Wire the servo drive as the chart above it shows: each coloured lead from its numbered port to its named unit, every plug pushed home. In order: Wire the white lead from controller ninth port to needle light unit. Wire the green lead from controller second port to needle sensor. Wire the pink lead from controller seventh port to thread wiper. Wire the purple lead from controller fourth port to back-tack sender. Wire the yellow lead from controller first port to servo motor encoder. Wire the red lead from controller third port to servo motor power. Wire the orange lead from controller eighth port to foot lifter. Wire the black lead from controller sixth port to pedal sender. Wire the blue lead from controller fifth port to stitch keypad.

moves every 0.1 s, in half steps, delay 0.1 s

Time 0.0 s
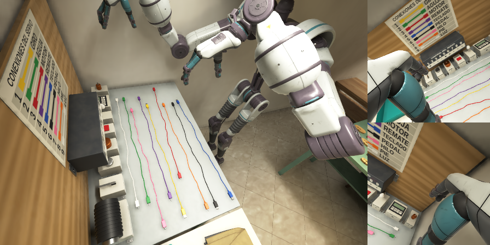C549 R433595479500600500407501463119t521486652i530630654m506630655e512631521 L530591387501600501593499537119t521513652i530370654m506370654e627589323

hold
B500501499
B500505496
B499510492
B498515488
B498519484
B498523481
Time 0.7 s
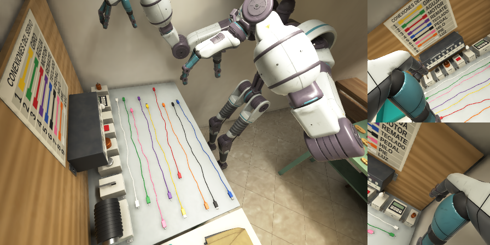C549 R434595481501600500406501465119t521486652i530630654m506630655e514631521 L529591386501600501594499535119t521513652i530370654m506370654e626589320

B498527478
B498531475
B498534472
B498536470
B497538469
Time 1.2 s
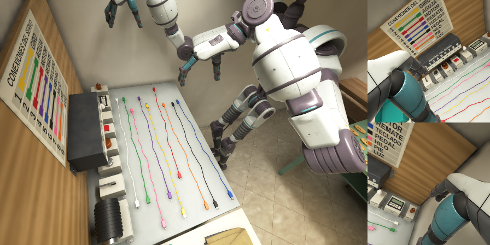C549 R440595485501600500404501473119t521486652i530630654m506630655e523631518 L528591382501600501596499527119t521513652i530370654m506370654e618589309

B497539468
B497539468
B497539468
B497538469
B498536470
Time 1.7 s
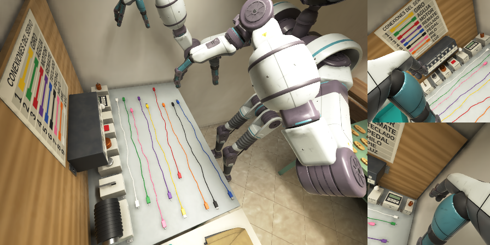C549 R450594489500600500401501484119t521486652i530630654m506630655e536631513 L524591377501600501599499516119t521513652i530370654m506370654e605589294

B498534472
B498532474
B498529476
B498525479
B498521483
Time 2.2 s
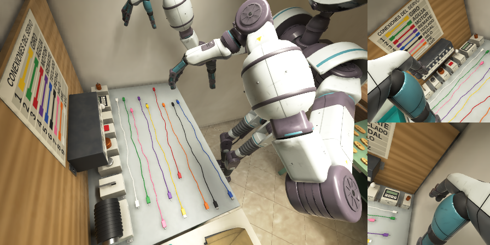C549 R457595492501600500400501494119t521486652i530630654m506630655e546631507 L521591373501600501600499506119t521513652i530370654m506370654e593589283

B498516486
B499512490
B500507494
hold
hold
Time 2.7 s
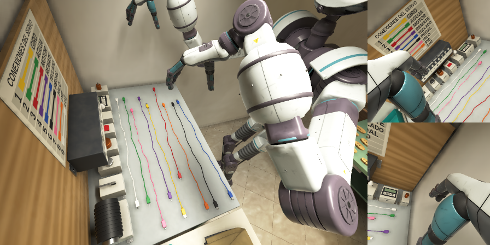C549 R461594493501600500400501498119t521486652i530630654m506630655e550631504 L519591372501600501600499501119t521513652i530370654m506370654e587589278

hold
hold
hold
hold
hold
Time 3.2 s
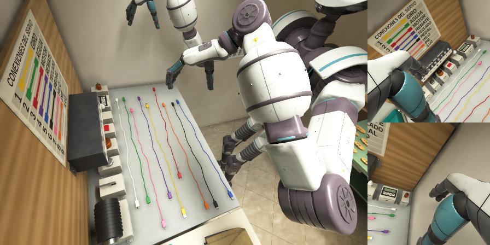C549 R461595494501600500400501498119t521486652i530630654m506630655e550631505 L519591372501600501600499501119t521513652i530370654m506370654e587589278

hold
hold
hold
hold
Li499500500m500504500
Li496500500m500529496
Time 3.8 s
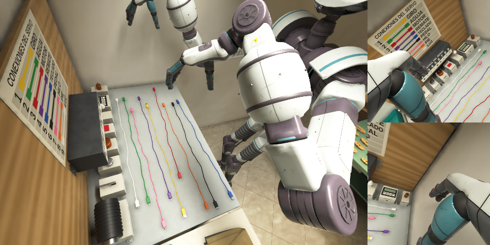C549 R461595494501600500400501498119t521486652i530630654m506630655e550631504 L519591372501600501600499501119t521513652i530370654m506370654e587589278

Li494500499m501562475
Li493500499m502564452
Lm502542448
Lm502516467
Lm501504488
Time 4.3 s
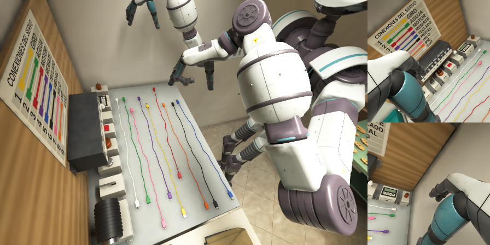C549 R461595493501600500400501498119t521486652i530630654m506630655e550631504 L519591372501600501600499501087t521514652i522371653m507441610e587589278

Lm500502493
Lm500501495
hold
Ri498500500m500490500
Ri496500500m500463493
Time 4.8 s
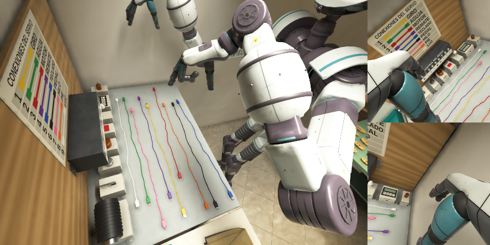C549 R461595493501600500400501498119t521486652i530630654m506630655e550631504 L519591372501600501600499501085t521514652i522370653m508446593e587589278

Ri493500499m501435468
Ri494500499m502439450
Rm504464448
hold
hold
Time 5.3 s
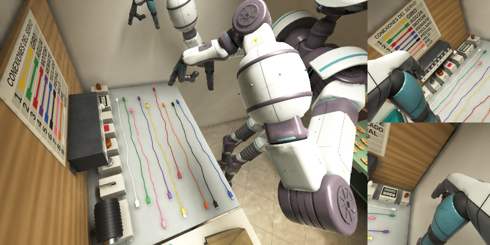C549 R461595493501600500400501498087t521486652i522629653m508557607e550631504 L519591372501600501600499501085t521514652i522370653m508446593e587589278

Rm500499496
hold
R499502499t500502501i499490502 L499502499t500498501i500509502
R497510497503498500500t500505501i499487502e505504512 L497510495497500500500t500494501i500513502
R494522495506498502500t500509501i499485501e511510526 L494524489494498500500t500491501i500515501
R487540491509496502500t500511501i500488500e517518532 L489540479490498499500t500489501i500512500
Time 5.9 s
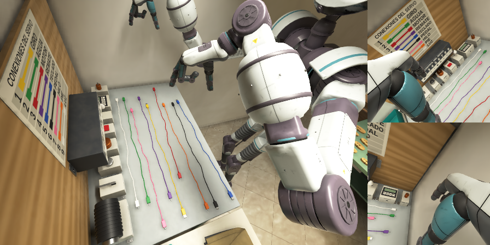C549 R461595493501600501400501498080t521488652i521621654m509554593e550631505 L519591372501600500600499501079t521512652i522378654m508446593e587589278

R482554487510494504500t500512501i500489500 L483552471487498499500t500489501i500510500
R478562486512492505500i500490500 L481562467487498499500i500510500
R478564483513492506500t500504498i500490500 L480568466487496499500t500496498i500511500
R478566483514492505500t500506499i500489500 L478568464486496501500t500494499i500511500
R479566484514492505500t500508499i501489500 L480570466484496500500t500491499i500511500
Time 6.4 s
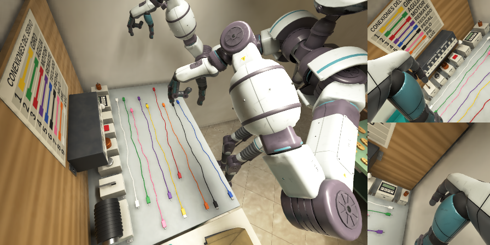C549 R456609490497599511400498492056t522502654i521603654m509554593e555638510 L515605364502599490600498504056t522498654i522397654m508446593e591593276

R479568487514492505500t500510500i501489500 L480570466484496500500t499490500i500511500
R479568487513492506500t500511500i501489500 L480570466484498500500t500489500i501511500
R479570484513492506500t500511500i501490500 L478572464484498500500t500489500i500504500e517512493
R478570483514492505500t500512500i500496500 L478572464486496501500t500488500i500504500
R478570483514492505500t500511500i500496500 L479570463486496501500t500489500i500503500
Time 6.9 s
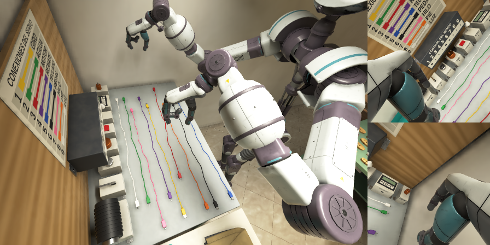C549 R451626487492597523401495485033t522517653i523586655m509554593e561646510 L509624354504597476600498507033t521483653i522412654m508446593e595598275

R479574484514492505500t500510500 L481574464484496500500t500490500
R479572484513490506500t500510500 L478574464483498501500t501500500
R478568486513492506500t500503499i501495499 L477572466485498502500t501493499i502510498m500500498
R479570484514492505500t500499500i500501500 L480570466486498501500t500500501i500501500m500499500
R481568483514492505500t500500501i500501500 L480570466486496501500t500496500m500500501e500516503
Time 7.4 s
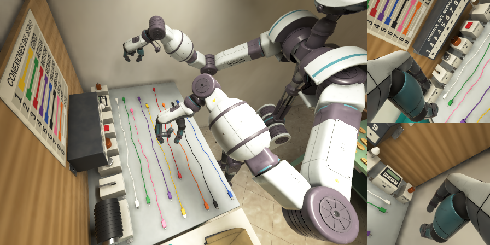C549 R445645484486593535403494477016t522531653i523582654m509554593e566652510 L504643344505593463599499510021t522473653i523417654m508446593e597603275

R479568484513492506500t500503501 L480570466486496501500t500498500i500500501m500500501
R479570484513492506500t500502500i500499500 L480570466484496500500t501487497i502512497m500500497
R478562486513490506500t501513497i502488497m500500498 L480566466484498500500t500499500i500499500m500500499
R479562484514490505500t500502500i500500501m500500501 L480564466486498501500t499501501m500500501
R481564486514492505500t500508498i500496499m500500499 L481566467486498501500m500500502
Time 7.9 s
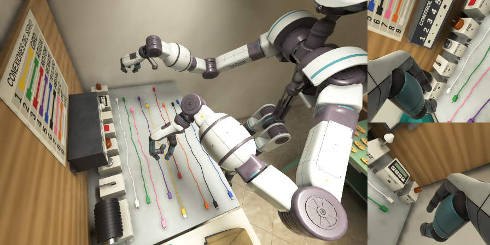C549 R439662480479587545405493469013t522534653i524579654m509554592e570656509 L499660334507587452599499513007t522463652i524424653m509446591e597608276

R481562486513492506500t499495501i498507502m500500501 L480564466484498500500e492518512
R481558486513492506500i499504501 L478560467484496500500e489516512
R482556487514492505500 L480556469486496501500e490518515
R482556487514492505500 L483556471486498501500e490522515
R482550487513490506500 L483552468483498501500e490520515
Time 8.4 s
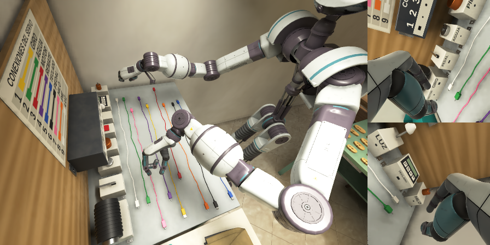C549 R434677476472579554408494462014t521534653i523582655m509554593e571659507 L494676325510580441599500517016t521468654i523416654m509446593e595614280

R484548485513490506500 L483550471484498500500
R484544488514492505500 L481546473486498501500
R484542488514492505500 L483542471486498501500
R484542488514492505500 L484542473484498500500
R482538487513492506500 L482540476486498501500
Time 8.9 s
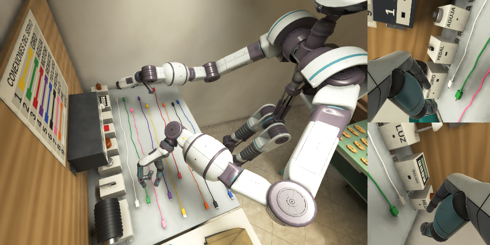C549 R429689474465571561411495454014t521534653i523582655m509554593e571660504 L490689317512571431598502519016t521468654i523416654m509446593e592619284

R479538487510494504500 L477540477489498501500
R472542486506496502500 L472542480
R467542486 L466542484497500500500e480512522
R465544488501498501500 L464544484e479512524
R469542486 L465540488499500501500e482514524
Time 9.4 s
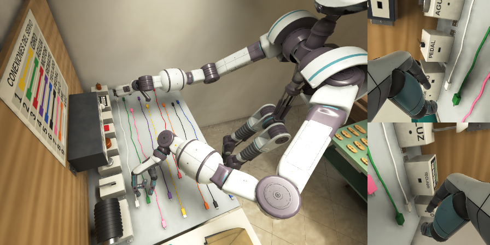C549 R422699470460565565413497450014t521534653i523582655m509554593e568658497 L484699311513565425598503520016t521468654i523416654m509446593e588624289

R477530490 L475530492
R485518492 L486516495
L494506498
L500502500
hold
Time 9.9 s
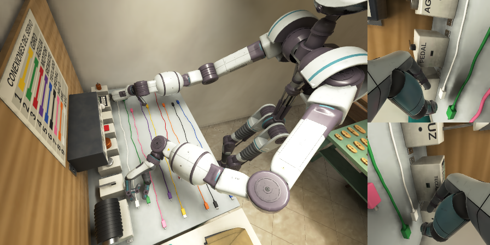C549 R417706468459564565414497450014t521534653i523582655m509554593e564655491 L478706308513565425598504521016t521468654i523416654m509446593e585626293

hold
R499512499 L501512496500502500500
R500524497499500499500 L502524491
R501536496 L502538491501504499500
R500536497 L501538496
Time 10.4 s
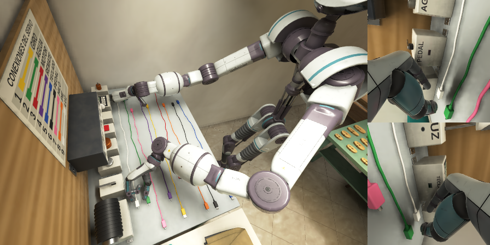C549 R417709468460565565414497450014t521534653i523582655m509554593e564655490 L478708308513565425598504520016t521468654i523416654m509446593e585627293

R500530500 L501530496
R501518501499500501500 L500518500
L500506500
hold
R500502500
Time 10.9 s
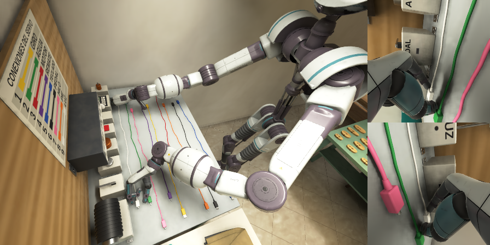C549 R417715468459565564414496450014t520534653i523582655m509554593e565655488 L478715307512565425598503518016t520468653i523416654m509446593e586630295

Rt502500501 Lt502501499
hold
Rt502502501i501496500 Lt502496500i500501500
Rt502506500i501493500 Lt501497501i500503501
Rt502507500
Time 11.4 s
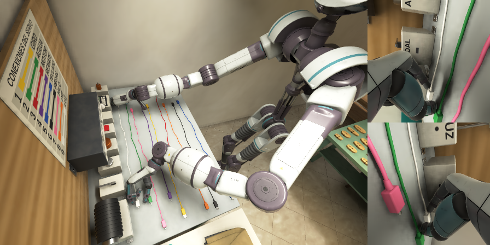C549 R417715468459565564414496450013t520534654i523582655m509554593e565655488 L479715307512565425598503518016t520467652i523416655m509446593e586630295

Rt502507500i501493500 Lt501495500i500505500
Rt501506500i501493500 Lt502494500i501507500
Rt501506499i501492499 L499502499i501508500
Rt501503499i501495499 Lt501495500i501507500
Rt501507498i501492497m500500499 Lt501495500i501509499
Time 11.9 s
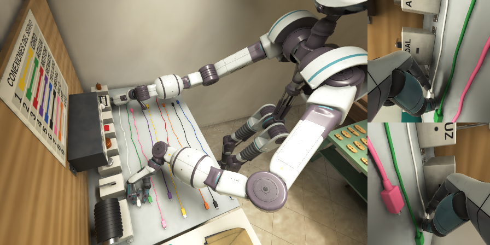C549 R417714468459565564414496450003t521541654i524575656m509554593e565655488 L478714307512565425598503518007t520461653i523422656m509446593e586630295

Rt502511497i502487496m500499496 Lt501495500i502510499
Rt502513496i503485495 Lt501498499i501506498
Rt502513496m500500496 Lt501494498i501509497m500500498
Rt502513496m500500496 Lt501489496i502513495m500501496
R500500500m500500496 L500500500t502487496i503514495
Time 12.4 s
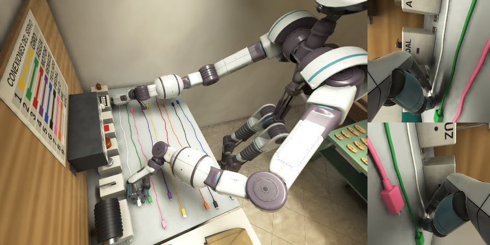C549 R417714468459565564414495450001t521542653i524573656m509554589e565655488 L478714307511565425598504518003t521459653i524426656m509445593e586630295

R501494499m500500496 L500494503m500500496
R503482497 L499480507m500500496
R507462493t502511497i501488496m500500496 L499460513t502490497i501511497m500500496e495480490
R517446493498498496500t502508498i500492497m500500496 L507444519500504500500t502493498i500507498m500500496e500472484
R537442498497492492500t502506499i500493498m500501497 L524438530500508500500i500506499m500500496e513470474
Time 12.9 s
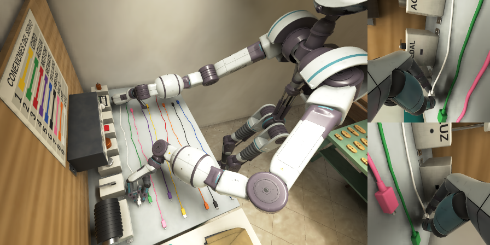C549 R418711467459565564414496450001t520542653i525573655m509554583e565656489 L478711308511565425598504518001t520459653i525428655m509446586e586628293

R555440504495486488500t502508498i501492498 L543434538500512500500m500500496
R573442508493482483500t502510498i501491498m500501499e535518587 L555428546500516500500t503492498i501508498m500499497
R578440508493480481500t503511497i502490497m500501499e532508590 L563424550499520499500t502491498i501510497m500499497
R578438508492478479500t503512497i502488497 L561424554499520499500t502489498i501511497m500499498
R578444505493478478500t503513496i502487496 L557430559500520497500t502488497i502511496m500499498
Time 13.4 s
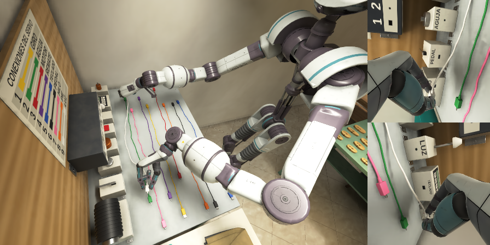C549 R432695467459572556421502439002t520542654i524573656m509555580e573660507 L488692319501565424600504505002t521459653i524427656m509445581e592620284

R575448503493476478500t502514496m500500499 L548432569500522497500t503487496i502512496
R571452499494476479500 L540434576499522499500t503487496e501476490
R568456496496476478500t502513496 L533436580500522500500e491480498
R565460493496476478500t503513496 L526438585500524500500e485486505
R559466488497474479500 L515446591500524497500e475494513
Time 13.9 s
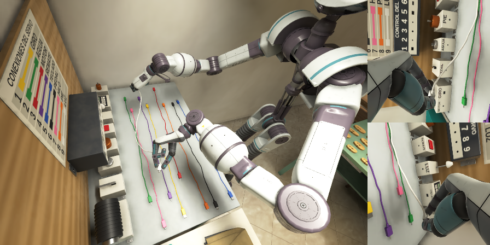C549 R452681466461581544437511423002t520542653i524573656m509556579e578658524 L499674337486565425599504485002t521459653i524428655m509444579e595613279

R553470485499474483500 L504450595499526499500e464496522
R547474483499474486500 L496454598500526500500e459498528
R541482481499474486500 L492460600500526500500t502491498i501509498e455500532
R533486475498472490500 L482464599500526500500t502492498i501507498e453502538
R527494473500472494500 L472472598500526500500t503494498i501506498e450502541
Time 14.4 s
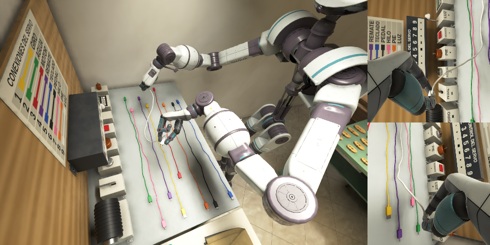C549 R465674462462586534459517411002t521542653i524572656m509556578e578654532 L500661362469565430592504462002t521459653i524427655m509444579e587612285

R522502472500474497500 L463480596501526499500m500500501e450502544
R515504471499474499500t503512497i502489496 L456482595501526499500t502492498i501507498e452500545
R505508470497474503500t503511497i502490497 L449488591500528500500t502490498i501508498e455498545
R499516467498472506500t503512497i502489497 L443496588500528500500t501489497i501509497e459498544
R494522465496472507500t503513496i502488496 L437500583501528501500t502489497i502511497m500500499e462500543
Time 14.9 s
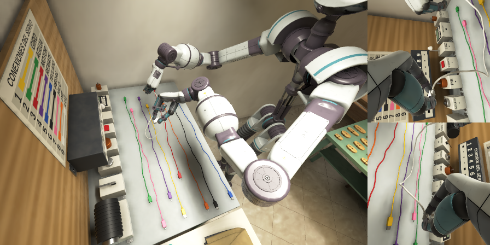C549 R470673454456586524482517403002t521542653i524573655m509556578e578653533 L489655387454565439581503442003t522459653i524427655m509444580e573612296

R484522464494474510500t502514496i501487496 L429502576501528501500t502488496i502512496e464496540
R474532466491474513500 L423510568503528500500t502487496i502512496e467496537
R467538465491472516500i502487496 L416514562503528500500e471496536
R458540466488472519500 L411516555501530501500t502488497e475494534
R448544465486472519500 L406518545501530501500e478490531
